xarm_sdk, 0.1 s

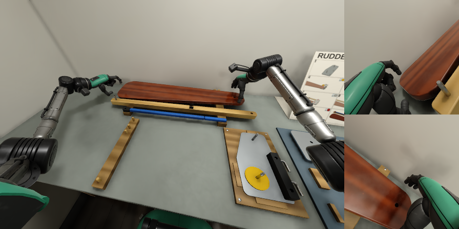R 704 -224 68, -3 0 -100, 100 -1 -3, 96, tips 15 -24 116, 21 117 117, 4 118 118, -13 119 115, -28 115 94. L 667 459 65, 47 -25 -85, -75 40 -53, 39, tips 16 -16 108, 22 -95 118, 6 -43 74, -10 -40 66, -21 -39 60. Base. Head 10 38. Camera 141 15 433, 69 14 -71, 17 -98 -2
right.set_servo_cartesian([704.2, -223.6, 67.7, -178.4, 0.1, 89.6])
right.set_gripper_position(850)
right.move_thumb(15.2, -23.8, 116.3)
right.move_index(20.9, 117.5, 116.9)
right.move_middle(4.2, 118.4, 118.1)
right.move_ring(-12.6, 118.9, 114.6)
right.move_little(-28.4, 115.1, 94.2)
left.set_servo_cartesian([666.7, 458.8, 64.8, -147.9, 0.1, -118.0])
left.set_gripper_position(343)
left.move_thumb(15.6, -15.6, 107.6)
left.move_index(21.7, -95.2, 117.8)
left.move_middle(6.2, -43.4, 74.1)
left.move_ring(-9.8, -40.2, 66.0)
left.move_little(-21.5, -38.8, 59.5)
base.move(0.0, 0.0, 0.0)
head.move(10.1, 37.7)

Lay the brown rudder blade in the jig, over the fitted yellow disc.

right.set_servo_cartesian([706.2, -221.7, 61.5, -178.4, 0.2, 89.6])
right.move_thumb(15.3, -24.0, 115.7)
right.move_index(20.8, 117.6, 116.9)
right.move_middle(3.4, 117.9, 117.8)
right.move_ring(-12.6, 119.0, 114.6)
right.move_little(-28.5, 115.5, 93.9)
left.set_servo_cartesian([669.1, 455.5, 55.2, -147.9, 0.1, -118.0])
left.set_gripper_position(359)
left.move_thumb(16.4, -15.1, 107.4)
left.move_index(21.7, -99.1, 118.8)
left.move_middle(6.2, -43.5, 74.6)
left.move_ring(-9.8, -40.3, 66.0)
left.move_little(-21.2, -39.1, 60.1)
base.move(-0.2, -0.1, 0.0)
